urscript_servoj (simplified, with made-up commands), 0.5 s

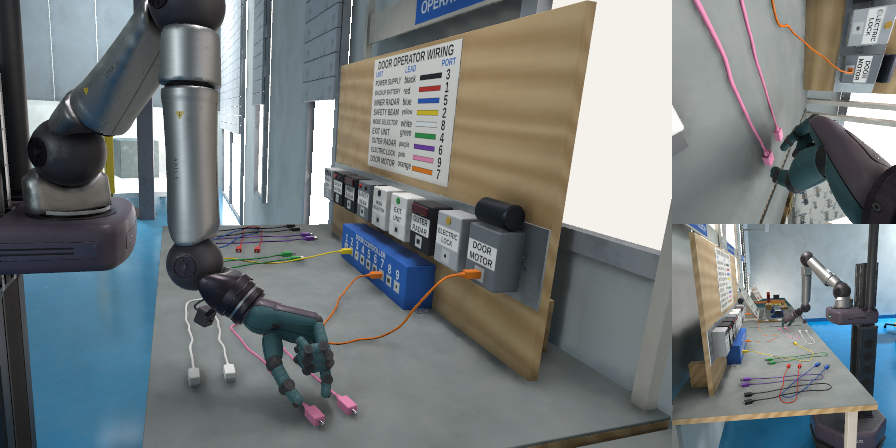R joints 47 51 -6 121 -26 -52 -52, 398 -363 34, 18 -71 -68, 97 25 -1, 15, tips 15 25 124, 15 68 125, 7 43 74, -10 40 66, -21 39 59. Torso joints 720. Base. Camera 227 -926 392, 32 92 -21, 95 -31 6
servoj([0.8191, 0.8966, -0.1077, 2.1156, -0.4531, -0.9007, -0.9029])
rq_move(214)
set_thumb([0.015, 0.025, 0.124])
set_index([0.015, 0.068, 0.125])
set_middle([0.007, 0.043, 0.074])
set_ring([-0.010, 0.040, 0.066])
set_little([-0.021, 0.039, 0.059])
set_torso([0.720])
set_base([0.000, 0.000, 0.0000])

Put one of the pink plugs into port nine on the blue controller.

servoj([0.8204, 0.9631, -0.1102, 2.0777, -0.4376, -0.9283, -0.9122])
set_thumb([0.015, 0.025, 0.125])
set_middle([0.007, 0.043, 0.075])
set_base([0.000, 0.000, -0.0002])
